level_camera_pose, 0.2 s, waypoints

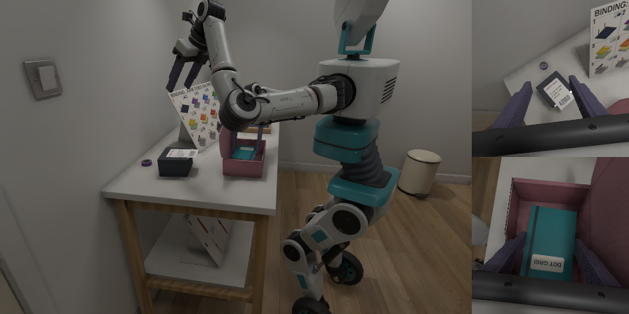R 42 429 975, -12 87 -49, -97 0 24, 89. L -191 149 883, -48 81 34, 57 0 82, 70. Base. Camera 1289, 0 42 91, 100 -1 0
R510607494488587451403500524089 L452537471452581534557500582070 B500500500

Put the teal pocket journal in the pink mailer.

R510614494488587452403500524070
